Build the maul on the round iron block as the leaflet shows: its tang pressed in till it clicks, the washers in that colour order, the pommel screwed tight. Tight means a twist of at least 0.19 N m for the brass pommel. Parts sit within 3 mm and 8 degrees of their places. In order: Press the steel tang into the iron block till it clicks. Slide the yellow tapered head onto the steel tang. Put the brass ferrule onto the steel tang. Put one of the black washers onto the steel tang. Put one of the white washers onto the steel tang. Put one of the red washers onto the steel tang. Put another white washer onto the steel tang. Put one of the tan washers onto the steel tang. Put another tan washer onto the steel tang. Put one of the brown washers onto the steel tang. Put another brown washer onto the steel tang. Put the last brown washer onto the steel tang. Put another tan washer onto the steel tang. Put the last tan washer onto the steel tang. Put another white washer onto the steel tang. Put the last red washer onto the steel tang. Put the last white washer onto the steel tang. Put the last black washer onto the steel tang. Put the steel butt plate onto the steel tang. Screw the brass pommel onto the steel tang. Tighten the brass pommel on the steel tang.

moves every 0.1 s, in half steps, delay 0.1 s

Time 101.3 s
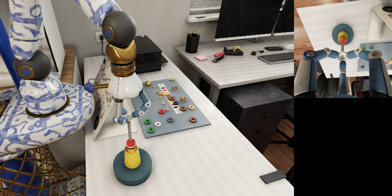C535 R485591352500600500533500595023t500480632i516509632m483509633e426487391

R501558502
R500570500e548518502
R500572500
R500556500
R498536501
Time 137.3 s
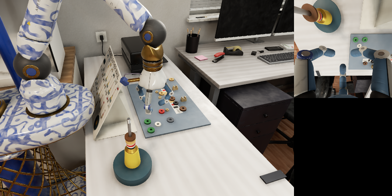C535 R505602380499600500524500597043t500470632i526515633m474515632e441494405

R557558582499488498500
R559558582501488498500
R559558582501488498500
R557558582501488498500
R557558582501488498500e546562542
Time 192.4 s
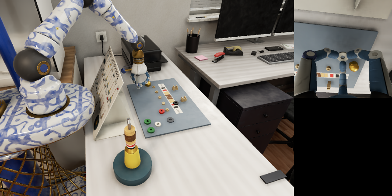C535 R488637479501600500515499599023t500480632i516509632m483509632e433516453

R529422428499508502500e497452455
R531426422501510502500e500454451
R530428418500510500500
R525430415498508501500
R521432414498508501500
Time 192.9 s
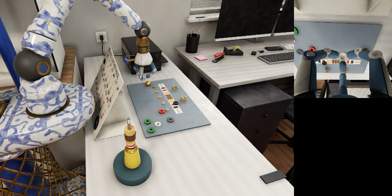C535 R495619462501600501522499598023t500480632i516509632m483509632e432506443

R518436411498510501500
R513438406499510502500
R510442404499510502500e488470454
R505446401498510501500e484472455
R499450401498508501500e484474453
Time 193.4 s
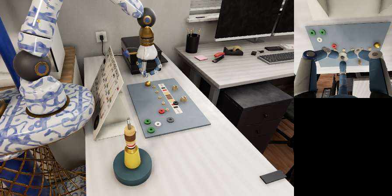C535 R499602438500600501530499595023t500480632i516509632m483509632e430496428

R494454398498508501500
R492458397498510501500
R487462396498510501500
R481466393499510502500
R477472394499510502500
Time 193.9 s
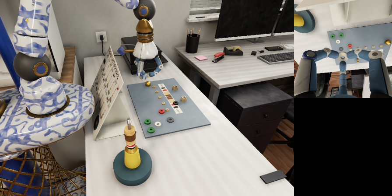C535 R498590412501600500538499593023t500480632i516509632m483509632e425489414

R474476393498508501500i497497498m503497498
R470480394498508501500
R468484393498510501500
R472486392498508501500
R476490393498506501500
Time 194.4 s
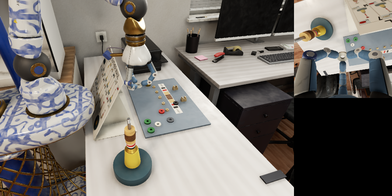C535 R490583381500600501546499589023t500480632i517509632m483509632e418485400

R482492393498504501500e520504499
R487494396e536508505
R493496411e542510502
R499498432e536510497
R500500459
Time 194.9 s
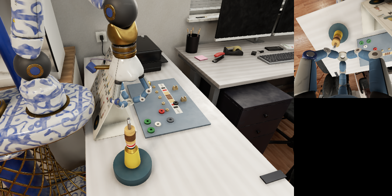C535 R486582355500600501548499588023t500480632i517509632m483509632e426487399

R500500484
hold
hold
hold
R498518501
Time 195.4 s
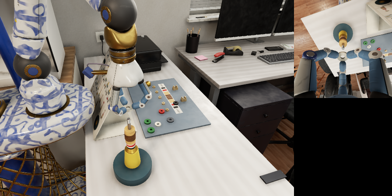C535 R486582352500600500548500588023t500480632i517509632m483509632e427487399

R499536502
R501542502
R501538502
R498530501
R498526501
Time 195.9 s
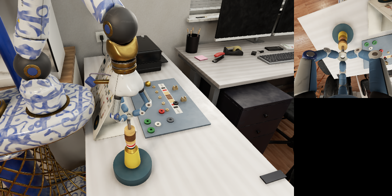C535 R486590352500600500548500588023t500480632i517509632m483509632e432489400

R500532500
R500544500
R500542500
R500530500
R500516500
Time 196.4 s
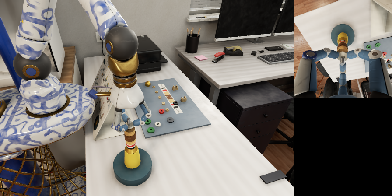C535 R486599352500600500548500588023t500480632i517509632m483509632e437491400

hold
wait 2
Rt500502499i499499499m501499499
Rt500499500i499500500m501500500
Ri501501500m499501500
Rt500498500i502501500m498501500
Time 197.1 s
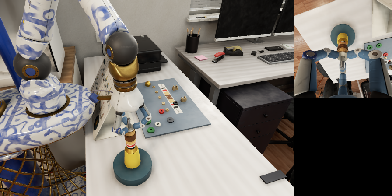C535 R486601352500600500548500588023t500479632i517509632m483509632e438492400

Rt500496500i504502500m495503500
Rt500495500i506504500m494504500
Rt500496500
hold
hold
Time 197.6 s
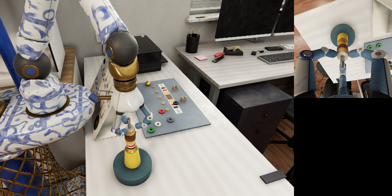C535 R486601352500600500548500588035t500474632i522512632m478513632e438492400

Ri501501501
R500488500
R500466500
R503440505e467486507
R512420515500502500500
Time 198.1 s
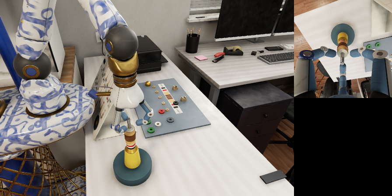C535 R486596352500600500548500588038t500473632i524514633m477513632e436491399

R532440535501506502500
R552492557501510502500
R564536572501514502500
R566554580500514500500
R560560579499514498500
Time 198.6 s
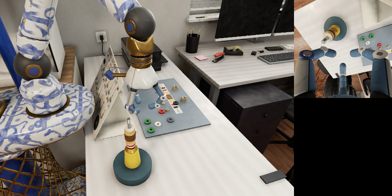C535 R497592365499600500555501584038t500473632i524514633m477513632e435491405

R556562580499514498500e550538549
R552564581502514499500e546542550
R547566585501514498500
R541566586501514498500
R535566588501514498500
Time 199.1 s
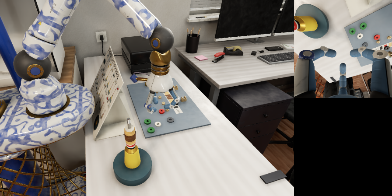C535 R511609386499600499565501576038t500473632i524514633m477513632e448502417

R529568589501514498500
R522570591499514498500
R515570591499514498500e517548556
R510570593502514499500e512548555
R503568590502514499500e507546552
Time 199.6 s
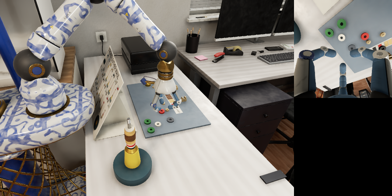C535 R517627410499600499574501567038t500473632i524514633m477513632e455514430

R496566588501514498500
R495558576501512498500
R494542555501510498500
R496526534
R500510515500502500500
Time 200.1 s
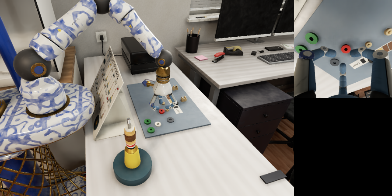C535 R516642429500600500581500559038t500473632i524514633m477513632e456524442

hold
hold
hold
R500512500502500499500
R501526502
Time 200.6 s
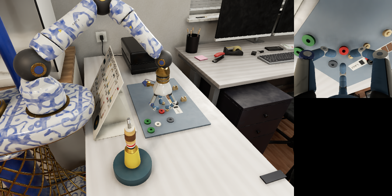C535 R516643430500600500581500558038t500473632i524514633m477513632e456526443

R501530502
R501526502
R500524500
R500520500
R500512500
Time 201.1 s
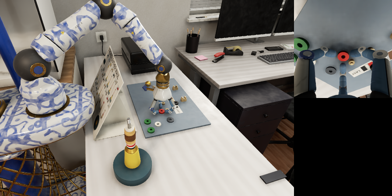C535 R516650430500600500581500558038t500473632i524514633m477513632e459530443

hold
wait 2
Rt500505500i496497500m504498500
hold
Ri495497500
Rt500503500i495498499m504498500
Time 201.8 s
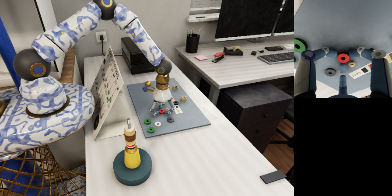C535 R516651430500600500581500558031t500477632i521511633m480512632e459530443

Ri495498500m504498501
Rt500503500i496498500m504498500
Rt500499500i498499499m502499499
Rt500501498i496497496m504498496
R500488500
R500466500i496498497e484482502
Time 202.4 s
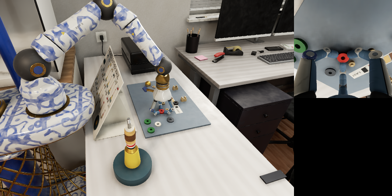C535 R516651430500600500581500558025t500478632i517509632m482510632e459530443

R496442491500498500500t500502499i496499498m503499499e475464498
R490420478e470446487
R483412457500494500500e468434473
R475418436500488500500e468434463
R470424425501486502500m504498498e470438456
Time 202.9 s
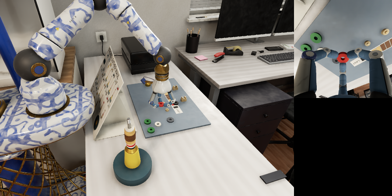C535 R514635426501600501580499560025t500479632i517509632m482510632e453519440

R467426420499486502500e469440454
R469426419498488501500e467444453
R469428419498488501500e467448453
R469428419499486502500e465452451
R469428419499486502500e465456451
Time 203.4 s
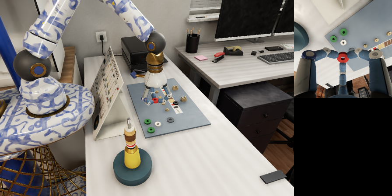C535 R507615406501600501572499569025t500479632i517509632m482510632e444503427

R468428417499486502500e460460450
R468428417498486501500e460464450
R468428417498486501500
R468430417499484502500
R467438413499486502500
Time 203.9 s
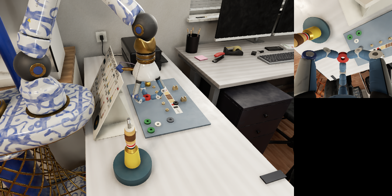C535 R498596385501600501563499578025t500479632i517509632m482510632e433492414

R466448408499490502500
R465460404
R465474404
R468486417
R476494438
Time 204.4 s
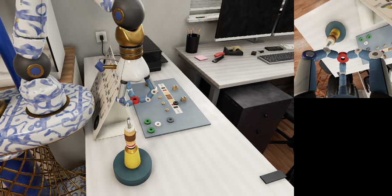C535 R488583358500600501557499582025t500479632i517509632m482510632e427488401

R486498462
R495500483
R499500496e503502505
Re502500506
hold
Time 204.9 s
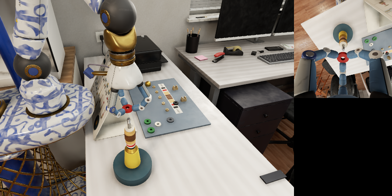C535 R486583351500600500557500582025t500479632i517509632m482510632e428488400

hold
R502516501i497498499
R502532501
R501538502
R501534502
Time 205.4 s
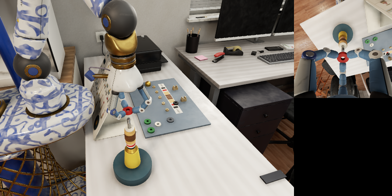C535 R486586352500600500557500582025t500479632i517509632m482510632e430489400

R500526500
R500522500
R500530500
R500538500
R500538500
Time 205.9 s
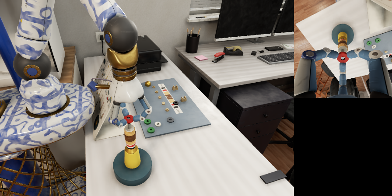C535 R486594352500600500557500582025t500479632i518509632m482510632e435491401

R500528500
R500514500
hold
hold
hold
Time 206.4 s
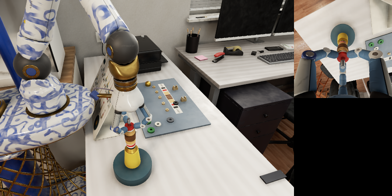C535 R486600352500600500557500582025t500479632i518509632m482510632e439492401

Rt500501500i498499499m502499499
Rt500500499i499500500m501500500
Rt500499500i501501500m499501500
Rt500498500i502501500m498501500
Rt500498500m498501500
Rt500497500i502501500m497501500
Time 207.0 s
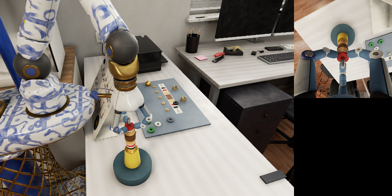C535 R486600352500600500557500582028t500477632i519510633m481510632e438492401

Rt500497500i504503500m497502500
hold
Rt500499501
Rm499501500
R498490501e493498506
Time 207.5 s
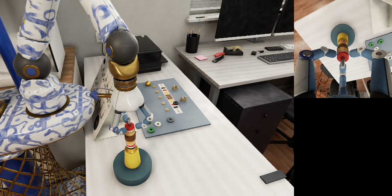C535 R486600352500600500557500582037t500474632i523513633m477512632e438492401

R498468501e481492505
R502446508e466484505
R508430516e455480503
R510442524500492500500e461486502
R511476526500478500500
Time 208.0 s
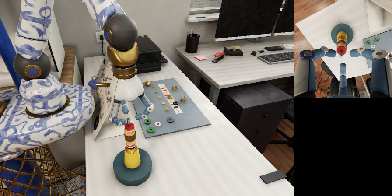C535 R487590353500600500557500582037t500474633i523513633m477513632e432489401

R514512529500468500500
R518536539500464500500
R520548546500462500500
R521552550500462500500
R522556552500462500500
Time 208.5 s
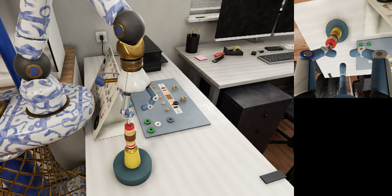C535 R491593362501600500533500594037t500474632i523513633m477513632e432490403

R525572556504462499500
R524558552504464499500
R521552550501464498500
R524554552499464498500
R524554552499462498500e534522520
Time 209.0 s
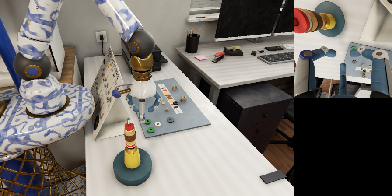C535 R496608376500600500500500600037t500474633i523513633m477513632e440494407

R524554552502462499500e536524520
R524554552502464499500
R523554550499464498500
R523554550499464498500
R522554552501464498500
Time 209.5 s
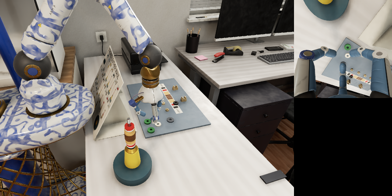C535 R503623390500600500466500594037t500474633i523513633m477513632e450501412

R524554552501464498500
R521552550499464498500
R523550548499464498500
R519542541500470500500
R514532529500478500500e518524514
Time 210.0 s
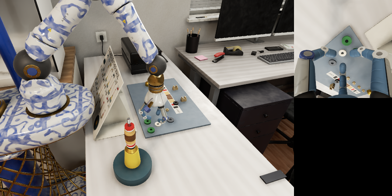C535 R508637403500600499438501578037t500474633i523513633m477513632e459510416

R509518518501488498500e509514510
R504508507501496498500
hold
hold
hold
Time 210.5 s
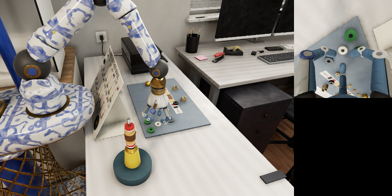C535 R510642407501600500430501571037t500474633i523513633m477513632e461514418

R499512498
R499526498
R499530498501498502500
R500526500
R500524500500500500500
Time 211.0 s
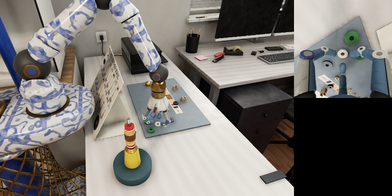C535 R510647407500600500429500571037t500474633i523513633m477513632e464516417

R500520500
R500512500
hold
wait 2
Rt500505500i495498500m504498500
hold
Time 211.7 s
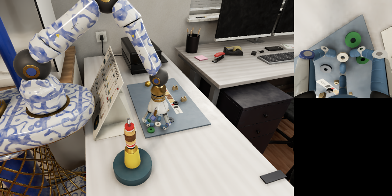C535 R510651407500600500429500571037t500474633i523513633m477513632e466519417

Rt500505500i495498500m504498500
Rt500503500i495497500m504498500
Rt500503500i496497500m504498500
Rt500503500i496497500m504498500
Rt500499499i499499499m501500499
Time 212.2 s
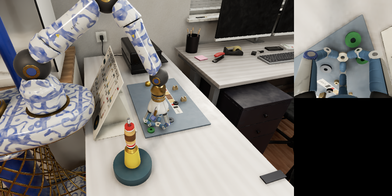C535 R510651407500600500429500571024t500480633i517509633m482510633e466519417

Rt500501498i496498497m504498498
Rt500502498i495498496m504497497
Rm504498498
R499488498i496498498
R498466499
R497440497500502500500
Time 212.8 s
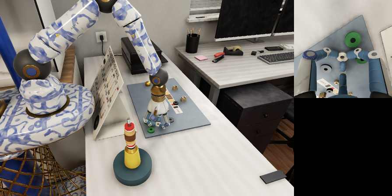C535 R510649407500600500429500571023t500480632i516509632m483510632e464517417

R494420491500508500500
R491412482500518500500e451448500
R487412472501528502500e449452501
R485414467501536502500
R482416461501538502500
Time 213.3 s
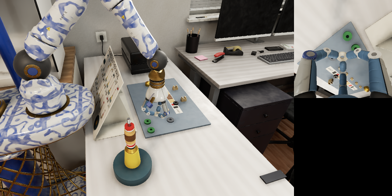C535 R509630403501600500438500579023t500480632i515509632m483510632e454506416

R481418459501538502500
R482422461499540502500i497498498m503497497
R482428461499540502500
R482432461501540502500
R483436459501540502500e464478489
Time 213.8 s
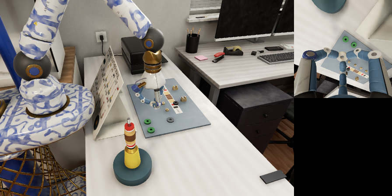C535 R504609394501600500469500595023t500479633i515509632m483510632e441496412

R483440459499538502500e467482492
R484446461498538501500e468484490
R484450461500538500500
R482454461501540502500
R482458461501540502500
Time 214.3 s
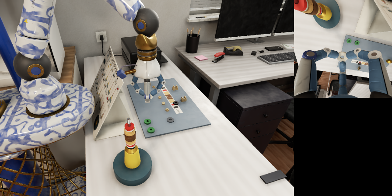C535 R499592382501600500508499600023t500479633i515509632m483509631e430490407

R482464461501538502500
R484470461499538502500
R480474456498536501500t500503498i498498499m502498499
R476478446500532500500m503497499
R468484432500524500500m502498499
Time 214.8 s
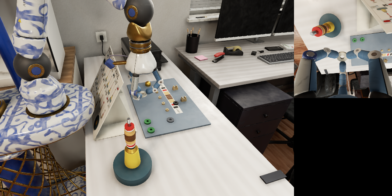C535 R494583371501600500541500591023t500479633i515509632m483509632e425487403

R464492416i499499499m502498499
R465498420e507500486
R471498437
R482500461i498498499
Rt500502499i499498499
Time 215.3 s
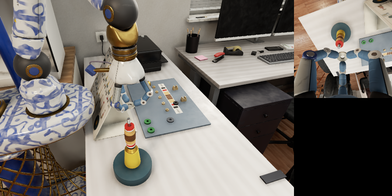C535 R486581353501600500548499588023t500480632i516509632m482509632e426487399

R499500496
hold
hold
R502516501502500506500
R502532501503500512500
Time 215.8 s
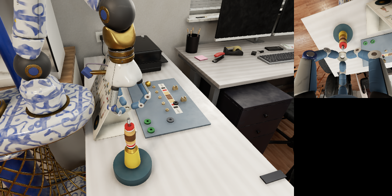C535 R485582352500600500548500588023t500480632i516508632m482509632e428488399

R504538501
R502536501501500504500
R498528501
R500520500
R500524500
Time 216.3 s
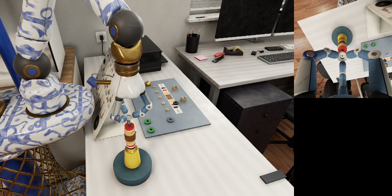C535 R486590352494600502548501588023t500480632i516508632m482509632e435491401

R498530501
R500530500
R500524500
hold
hold
